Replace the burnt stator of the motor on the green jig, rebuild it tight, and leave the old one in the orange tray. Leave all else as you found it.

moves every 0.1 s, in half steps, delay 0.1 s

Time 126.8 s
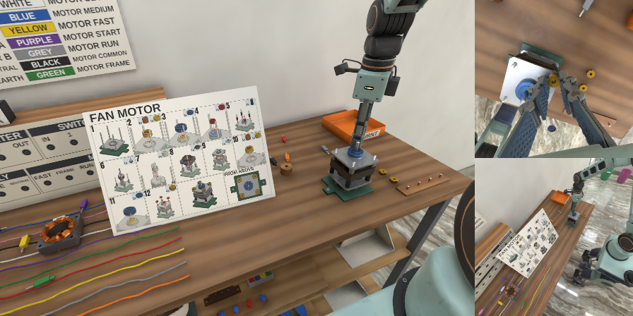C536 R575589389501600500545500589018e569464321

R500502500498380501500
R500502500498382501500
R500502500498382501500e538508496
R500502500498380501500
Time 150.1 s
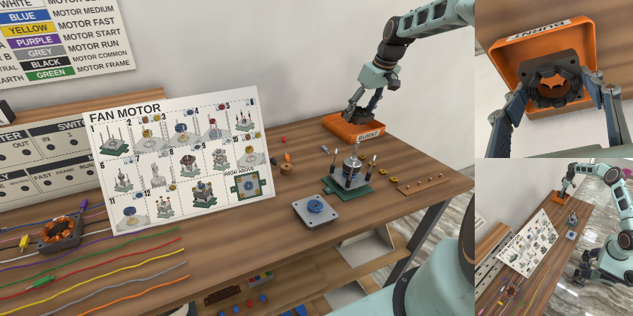C536 R602601449491597524406500465079e599511348

hold
hold
R501492497
hold
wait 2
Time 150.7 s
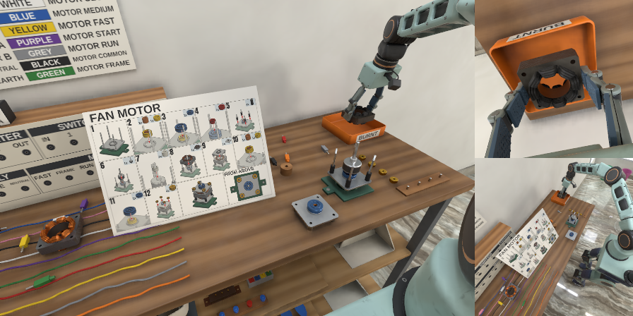C536 R602601449491597524406500465079e599511348

R499512498
R499530498
R499542498
R502540499
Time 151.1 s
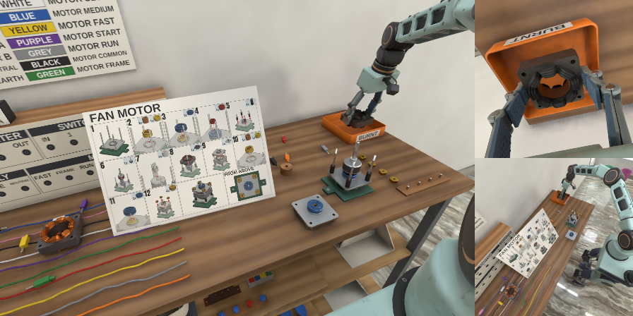C536 R602606449491597524406500465079e599512348

R502528499
R500522500500500500516
R497510499
hold
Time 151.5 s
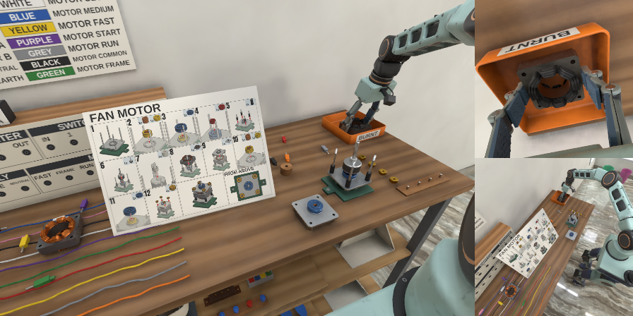C536 R602613449491597524406500465081e599517350

hold
R502504499500500500500
hold
hold
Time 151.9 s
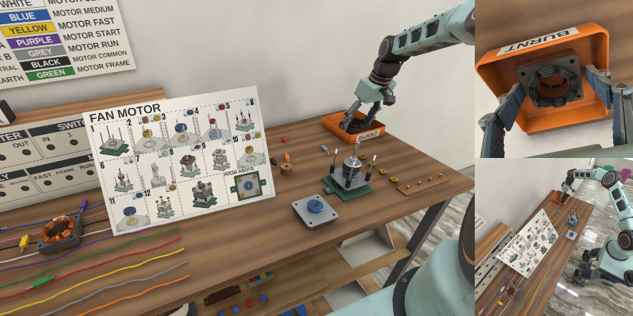C536 R602613449491597524406500465095e599517349

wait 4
R500502500
hold
hold
hold
R500478500
